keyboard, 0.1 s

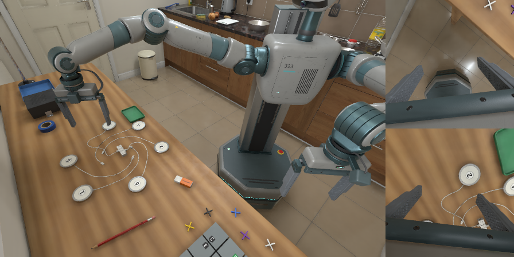R -408 510 605, 0 100 0, 100 0 10, 128. L 338 500 292, 0 100 0, -100 0 8, 128. Camera 574, 1 66 75, 100 -1 0

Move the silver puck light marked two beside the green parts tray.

R> d2 f1 w1
